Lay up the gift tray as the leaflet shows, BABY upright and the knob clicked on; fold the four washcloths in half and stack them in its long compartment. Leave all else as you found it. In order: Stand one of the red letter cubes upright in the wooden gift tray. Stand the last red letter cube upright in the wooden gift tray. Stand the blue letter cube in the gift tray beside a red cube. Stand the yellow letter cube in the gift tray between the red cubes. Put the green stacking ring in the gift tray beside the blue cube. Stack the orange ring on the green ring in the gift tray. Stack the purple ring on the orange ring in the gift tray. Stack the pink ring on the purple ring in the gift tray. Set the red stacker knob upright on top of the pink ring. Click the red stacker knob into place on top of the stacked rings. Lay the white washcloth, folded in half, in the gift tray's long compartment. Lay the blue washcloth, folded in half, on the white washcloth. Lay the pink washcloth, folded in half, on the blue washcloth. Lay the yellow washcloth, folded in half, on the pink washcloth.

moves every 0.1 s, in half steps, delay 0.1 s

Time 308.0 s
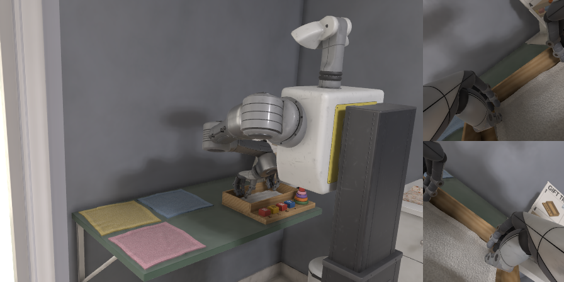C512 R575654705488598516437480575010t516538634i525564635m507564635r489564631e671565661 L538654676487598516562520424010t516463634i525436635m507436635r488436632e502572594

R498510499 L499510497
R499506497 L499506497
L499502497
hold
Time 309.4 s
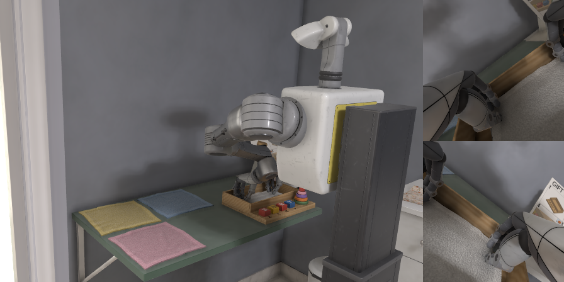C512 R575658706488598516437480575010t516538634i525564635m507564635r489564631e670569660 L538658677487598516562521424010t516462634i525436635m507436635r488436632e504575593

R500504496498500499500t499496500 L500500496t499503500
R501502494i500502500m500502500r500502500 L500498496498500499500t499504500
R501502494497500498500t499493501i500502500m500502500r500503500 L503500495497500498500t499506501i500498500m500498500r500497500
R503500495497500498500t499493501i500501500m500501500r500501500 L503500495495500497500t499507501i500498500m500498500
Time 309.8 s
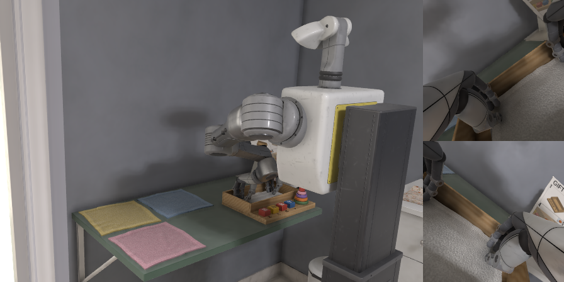C512 R575659706488598515437481575011t517538633i525566636m507566636r489566631e670569660 L538659676487598516562520424012t516463634i525434635m507434635r488434632e504575593

R503500495497500498500t498489501i500503500m500503500r500504500 L503500495496500495500t499508501i500497500m500497500r500497500
R504502493496500495500t498491501i500501500m500501500r500501500 L501500494m500498500
R504502493t498488501i500504500m500504500r500504500 L501500494498500496500t498510501i500496500m500496500r500497500
R503502495498500496500t498490501i500502500m500502500r500502500 L503500495497500498500i500498500m500498500
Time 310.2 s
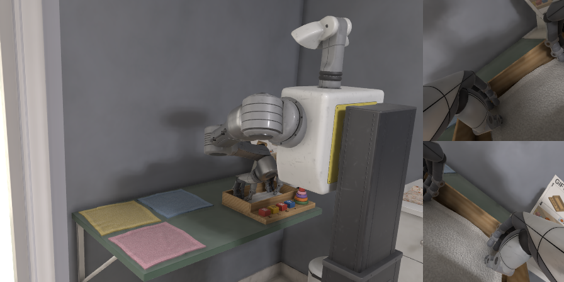C512 R575659705490599512437484576018t516534633i525568636m507568635r489569631e670567661 L539659676490599513563517424020t516467634i525431635m507431635r488431632e504575593

R506504494497500498500t498487501i500505500m500505500r500505500 L503502495497498498500t498511501i500496500m500496500r500496500
R506504494495500497500t498490501i500502500m500502500r500502500 L504502493497500498500i500498500m500498500r500498500
R506502494t498488501i500505500m500505500r500504500 L501500494498500496500t498511500i500496500m500496500r500496500
R503502495498500496500i500502500m500502500r500502500 L501502494498500496500t498509500i500498500m500498500r500498500
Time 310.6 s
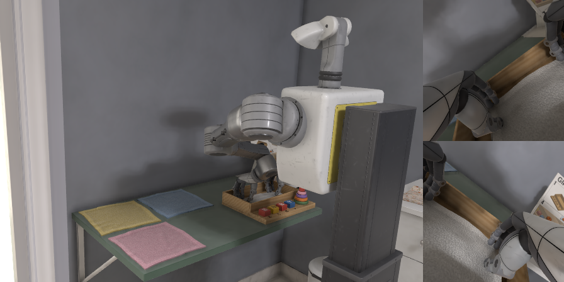C512 R576659704492599510437487576028t515528634i525572636m507572635r488573631e669566662 L540659675491599510563513424028t515472634i525427635m507427635r488427632e504575593

R503502495498500496500t498487501i500505500m500505500r500505500 L503502495495500497500t498511500i500495500m500496500r500495500
R504504493496500495500t498490501i500502500m500502500r500502500 L503502495t499508500i500497500r500497500
Rt498489500i500504500m500505500r500504500 L503502495497500498500t498510500i500496500m500495500r500496500
R504502493497500498500t499491500i500502500m500502500r500502500 L502502492498500496500i500497500
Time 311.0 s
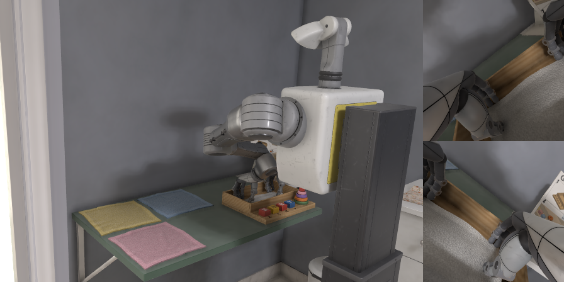C512 R576659704494600508436491576039t514522634i525577636m507577635r488577631e668564663 L540659674494600507563510423040t514479634i525423635m507423635r488422632e503575593

R506504494497500498500t498489500i500505500m500504500r500505500 L502502492t499509500i500496500m500496500r500496499
R506504494t499492500i500503500r500503500 L501500494498500499500t499508501i500497500m500497500
R506502494t499491500i500504500m500504500r500504500 L503500495t499508501i500496500m500496500r500496500
R507502493t499493500 L504502493i500497500r500497500
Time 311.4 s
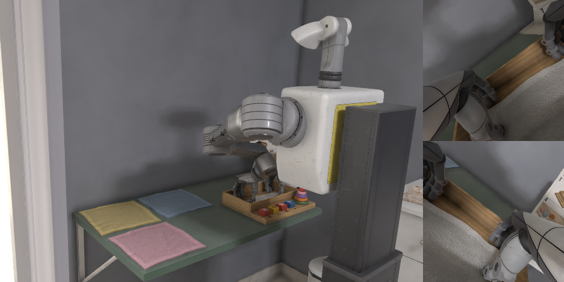C512 R577659703496600505436493577049t513516634i525581636m507581635r488582631e668563663 L541659674496600506564507423049t513484633i525419635m507419635r488418631e503575593

Rt499492500i500504500m500504500r500504500 Lt499506500i500496500m500497500r500496500
R506502494 L502502492t499505500i500498500
Rt499495500 Lt499504500
Rt500497500
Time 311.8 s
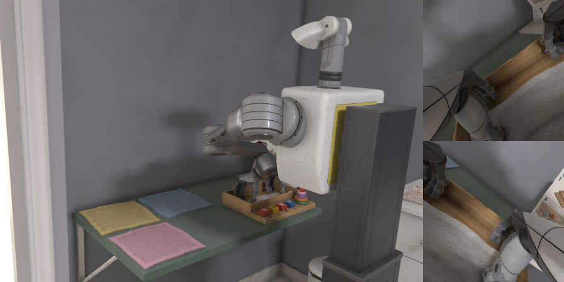C512 R577659702496600505436493577057t512512634i525585636m507585636r488586631e668563663 L542659673496600505564507423056t512487634i525415635m507415635r488414631e503575593

Rt500498500 Lt500502500
Rt500499500
Rt500499500 Lt500501500
Rt500501500
Rt500501500 Lt500501500
R501504498498500496500t500502501 L499504497497500498500t500500501
R501506498493500493500 L499504497494500494500t500499500
R500504500489500491500t500502501 L498506496491500492500
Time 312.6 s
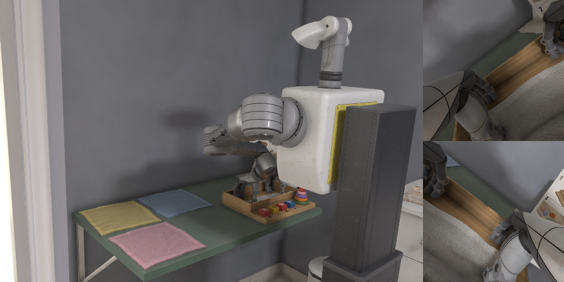C512 R578659702497600503436496577056t512513634i525585636m507585636r488586631e668562663 L542659673497600503564504423055t513486634i525415635m507415635r488414631e503575593

R500504500489500491500t500502500 L497506498489500491500
R500504500491500492500t500502500 L498504499491500492500
R500504500493500493500 L498502499493500493500t500500501
Rt500502500 L499502497
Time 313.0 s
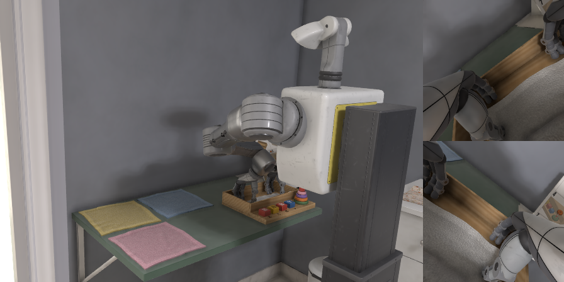C512 R578660702503600495436506577054t513515634i525585636m507585635r488586631e664559666 L542660673503600496564495423054t513485634i525415635m507415635r488414631e503575593

Rt500502499 L499502497
hold
Rt500502500i500498500m500498500r500498500 L499504497t500498499i500501500m500502500r500502500
R502504497499498497500t500504500m500499500r500495500 Lt500496499i500502500m500501500r500505500
R502506497t500509499i500495499m500497499r500494500 Lt501490499i500505500m500502500r500506500
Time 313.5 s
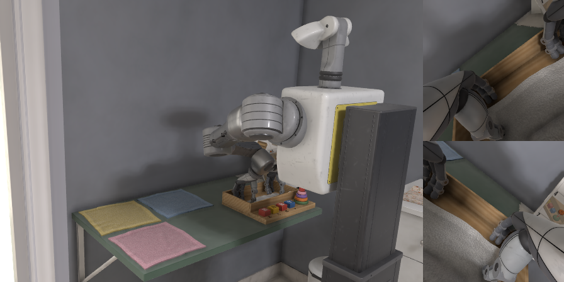C512 R578660702504600495437507577052t513516634i525585636m507585635r488586631e663558667 L542660673504600495564493423053t513485635i525415635m507415635r488414631e503575593

Rt501515498i500491499m500496499r500495500 L500504496498500499500t501484498i499508499m500504499r500505500
Rt501521496i499486498m500493499r500496500 Lt501484498i499509499m500505499r500503500
R502504497t501518496i499487498m500493499r500497500 Lt501482496i499512498m500507499r500504500
R501504498497500498500t500514497i499489498m500493499r500495500 L501504498499500497500t501484496i500511498m500507499r500505500
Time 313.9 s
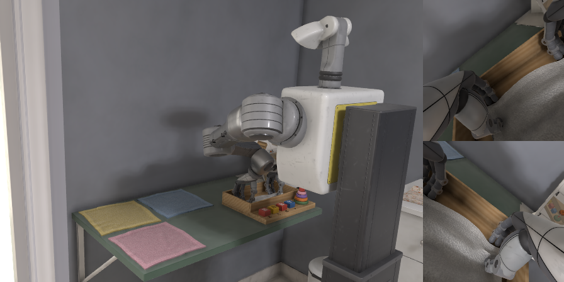C512 R578660702505600494436508576028t516533632i524575634m507579634r488579631e663558667 L542660673505600494564493423033t515470633i524423634m507420634r488420631e503576593

Rt499506499i500494500m500494500r500494500 Lt500488497i500508499m500507499r500506500
Rt499501501i500498501r500494500 L498502499498500499500t499495499m500505500r500506500
R499502497499500497500t498498502r500495500 Lt498502502i500501501r500505500
Rt498497501r500496500 L499502497498500499500t498504502i500500501r500504500
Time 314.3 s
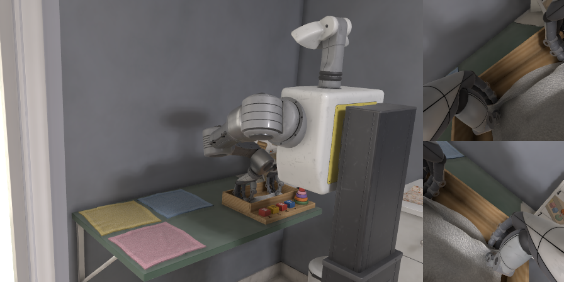C512 R578660702506600493436509576015t517539631i524569634m507573634r488573631e662557668 L542661673506600493564491423012t517458630i524432633m507427633r488427631e503576593

Rt498495501i501501500r500499500 L499504497t498505502i500499501m500501501r500504500
R502506497498500499500t498493502i501502501m500500501r500501500 L499504497498500499500t498505502m500501501
R502506497497500498500t498492502i501503501r500503500 L500504496498500499500t498506502r500503500
R502504497t499494502r500501500 L500506496497500498500t499504502i500499501m500501501
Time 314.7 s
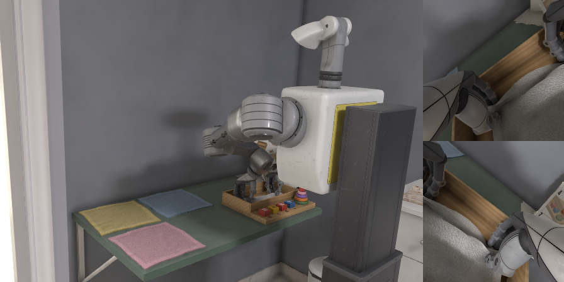C512 R578660702507599492436510576019t516535632i524569634m507572634r488571631e661557668 L542660673506599492564490424013t517460631i524433634m507429634r488432631e503576593

R500506496498500496500m500501501r500499500 Lt499498500i500503500m500503500
R500506496498500496500t500505499i500499500m500499500r500496500 L500506496498500496500t500494498i500505499m500504499r500501500
R500504496497500498500t501513497i499495499m500497500 L500506496498500496500t500488496i500508498m500505499r500502500
R502504497497500498500t501519495i499492498m500495499 L499504497497500498500t500488496i500507498m500504499
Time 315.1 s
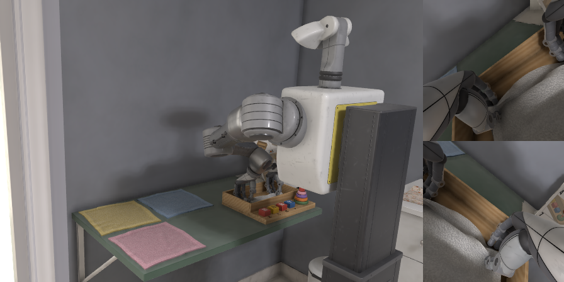C512 R577660702509599490436513576020t516534633i524569634m507572635r488569632e660556669 L542661673508599490563487424009t517459631i524436634m507433634r488434631e503576593

R502504497495500497500t501516495i499492498r500498500 L500504500497500498500t500490497
R499504497496500495500t500513496i500492498m500496499r500498500 L500504500497500498500t500490497i499505499m500503500r500502500
R499504497t500510496m500496499r500497500 L498504499498500496500t500490497i499506499
R499504497497500498500t500510496 Lt500490496m500503499r500502500
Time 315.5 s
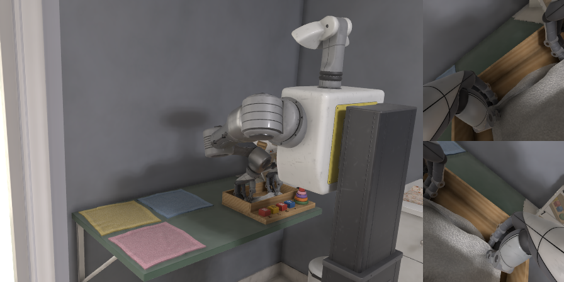C512 R578660702511599488437516576006t518544631i524564634m507568634r488567631e659555670 L542661673510599488563484424003t518456631i524438633m507436634r488436631e504576593

R500504496498500499500t500511496i499493498m500496499r500498500 L499504497498500499500t500489496i499507498m500503499r500502500
Rt500510496 Lt500488496r500502500
Rt500511496i499493498r500499500 Lt500488496
Rt500511496m499496499r500499500 Lt500488496i499507498m499503500r500501500
